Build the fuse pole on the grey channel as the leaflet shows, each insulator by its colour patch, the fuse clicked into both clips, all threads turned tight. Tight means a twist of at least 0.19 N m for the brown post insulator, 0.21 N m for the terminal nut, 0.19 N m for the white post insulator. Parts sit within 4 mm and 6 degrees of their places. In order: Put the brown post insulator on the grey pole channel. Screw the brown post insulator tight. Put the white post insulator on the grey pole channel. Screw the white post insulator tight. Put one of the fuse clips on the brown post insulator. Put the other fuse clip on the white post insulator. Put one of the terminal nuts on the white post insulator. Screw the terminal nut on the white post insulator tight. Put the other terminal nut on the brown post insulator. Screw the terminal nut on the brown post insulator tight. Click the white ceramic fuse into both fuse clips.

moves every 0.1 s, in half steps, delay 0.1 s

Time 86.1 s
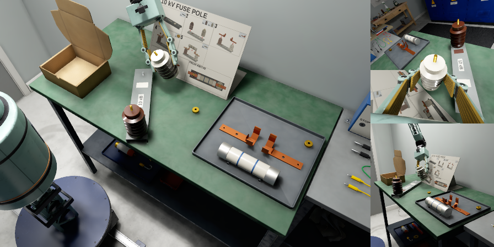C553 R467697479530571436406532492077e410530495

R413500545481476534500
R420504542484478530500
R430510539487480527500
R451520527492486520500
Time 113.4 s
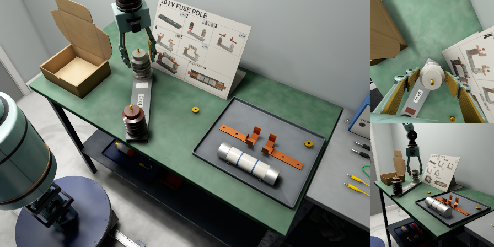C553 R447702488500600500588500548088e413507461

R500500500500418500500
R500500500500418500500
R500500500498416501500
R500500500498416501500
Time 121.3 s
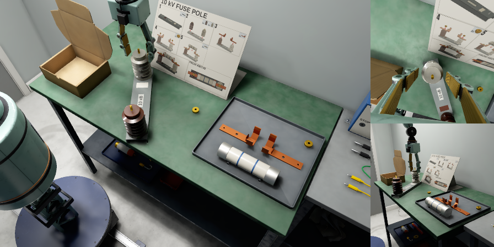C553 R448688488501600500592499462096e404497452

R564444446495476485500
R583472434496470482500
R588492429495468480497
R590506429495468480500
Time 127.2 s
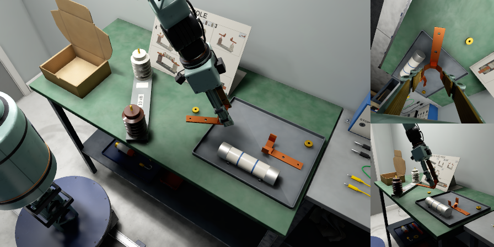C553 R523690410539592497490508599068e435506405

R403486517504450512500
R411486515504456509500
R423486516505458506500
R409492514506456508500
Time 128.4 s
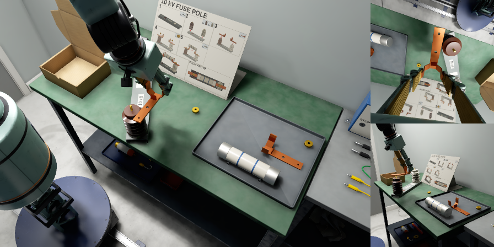C553 R465672424513590541405499532068e408487390

R414486520517452498500
R430498517515460499500
R453514510509474500500
R476522505504486500500
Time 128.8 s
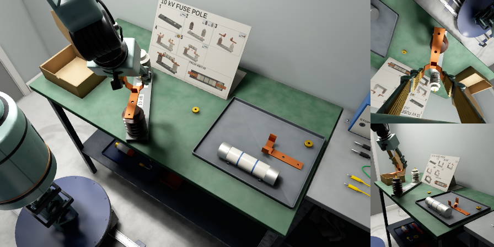C553 R449670427502585552400501503068e409488386

R490514503501494502500
hold
hold
hold
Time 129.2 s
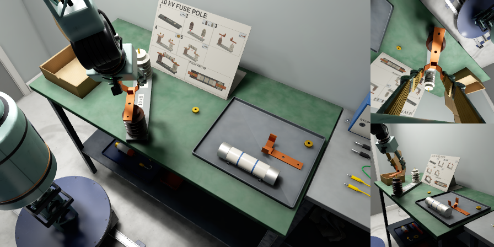C553 R447673428499584554400500499068e412489386

hold
hold
hold
R501504502498500501500
R501508502
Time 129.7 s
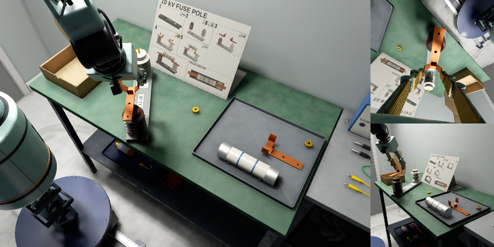C553 R447673428499585553400500499068e412489386

R502508504496500500500
R499508503
R499512503
R500518500
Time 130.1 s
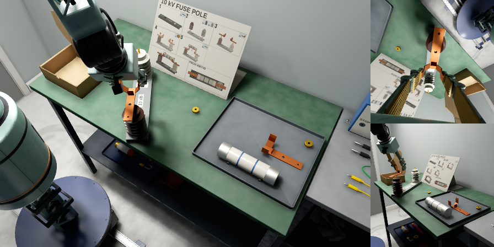C553 R447676429499586552400500499068e414490387

R499520498
R499520498
R499520498
R500518500
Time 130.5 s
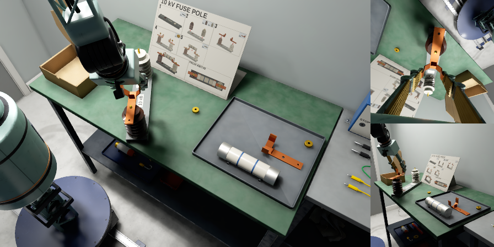C553 R447680429499585552400500499068e419494387

R500510500
hold
hold
R499504498500500500517
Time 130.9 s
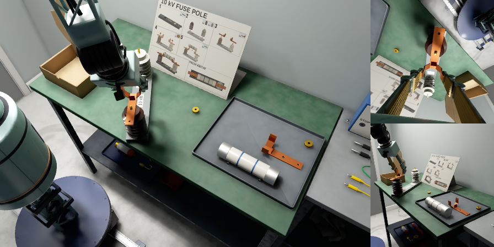C553 R447681429499586552400500499068e420494387

hold
hold
hold
hold
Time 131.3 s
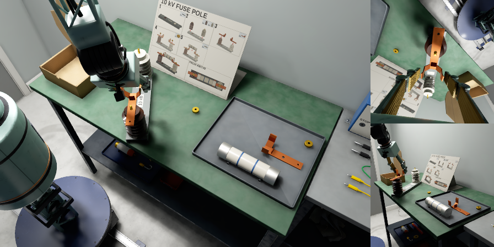C553 R447682429499586552400500499085e421495387

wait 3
R503470492503500501500
R507442483502500499500
R528428471496496491500
R554440469488490481500
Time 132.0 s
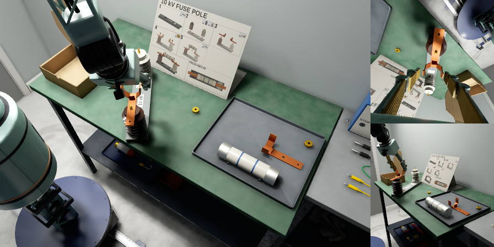C553 R448674426500585552400501498085e410488385

R576464469486486476500
R586486471484484472500
R593508476481484471500
R595516480479484470500
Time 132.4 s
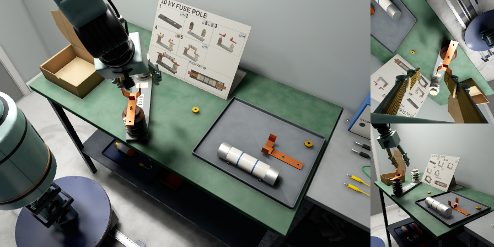C553 R464668419510589544402517487085e406486387

R595522480477482471500
R597526479475482472500
R596530481473482473500
R596530481471484474500
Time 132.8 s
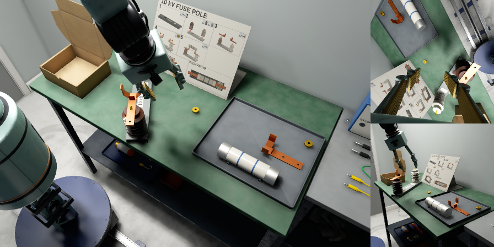C553 R483673415521593531410530470085e413490391

R596530481471484477500
R598532480471482477500
R598532482470482479500
R598528482469484482503
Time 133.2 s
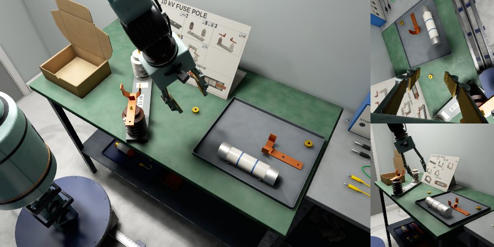C553 R502680410531594517420535451085e424497396

R595524484468484485503
R589520485471486486503
R593518485469486487500
R599520484468486489500
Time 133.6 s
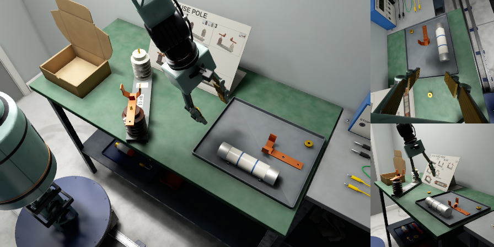C553 R520687406538593502429530436088e435505401

R604528484465486493500
R600528481465486493500
R597528483465488493500
R592530483468490494500
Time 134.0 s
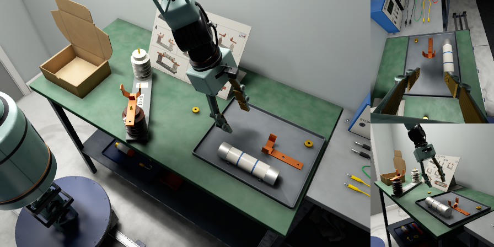C553 R540693402542590486438516423088e447517408

R586534484471492496500
R577538484476492496500
R560538486480494496500
R541536488488496495500
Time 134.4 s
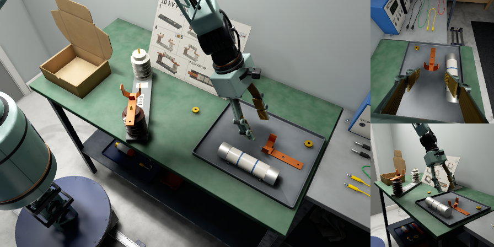C553 R556701399543586473443502418088e458530412

R523526493493498495500
R509514496
hold
hold
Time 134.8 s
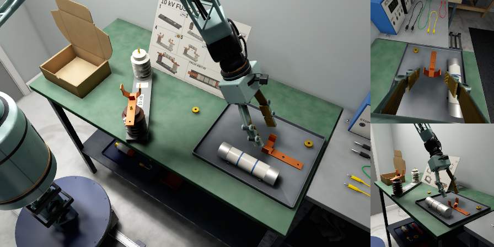C553 R560705397545584469444499417088e461534413

hold
R513526491
R525548483
R530558480
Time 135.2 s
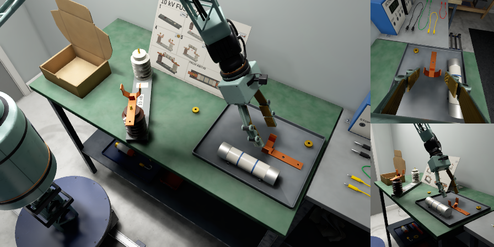C553 R561708396545584469444499417088e464538413

R523542484
R513520491
hold
hold
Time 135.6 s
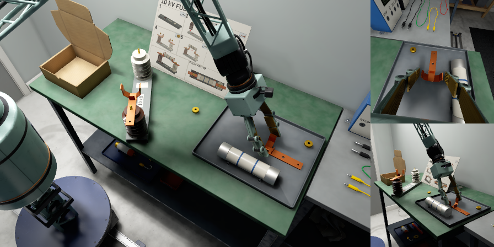C553 R566716393545584469444499417088e468544411

hold
hold
hold
R500500500500500500467
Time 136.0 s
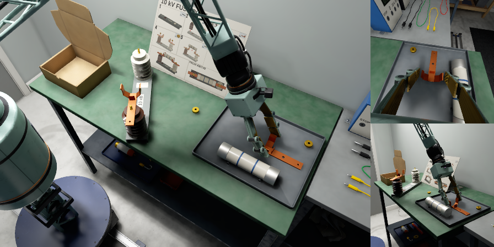C553 R566716393545584469444500417088e468544411

hold
hold
hold
hold
hold
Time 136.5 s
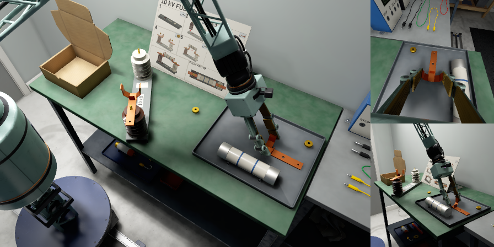C553 R566716393545584469444500417068e468544411

hold
hold
R494470505501496502500
R485440510499492503500
R461424524499480507500
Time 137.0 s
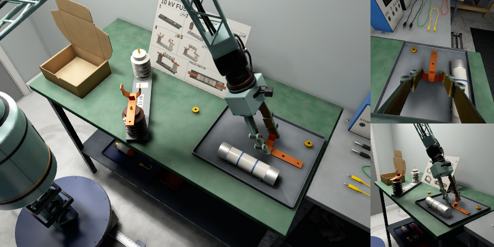C553 R564710394545584470447499415068e465539411

R440436541499470512500
R426450548500464513500
R422458550500464513500
R423468547500462513500
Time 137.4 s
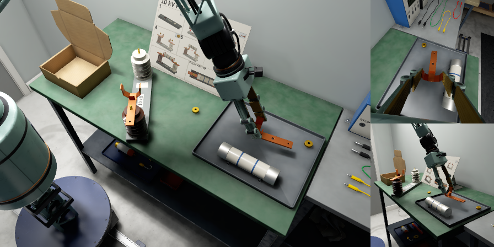C553 R551699404545587481469495405068e453524411

R421472548500462513500
R419474549501460511500
R419476549503460510500
R419478549503460510500
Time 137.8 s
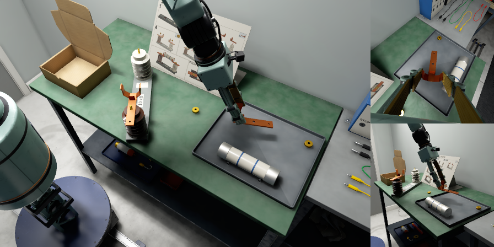C553 R536693414542590493497494400068e443513411

R417480548503460510500
R418480550502460508500
R416482551504460507500
R415482549504460507500
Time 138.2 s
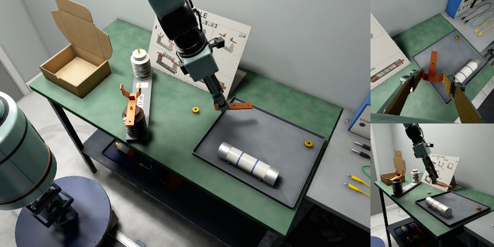C553 R519688424537593505526495404068e434505411

R422476550504460504500
R402492546504460507500
R432466552507462501500
R419484549505458502500
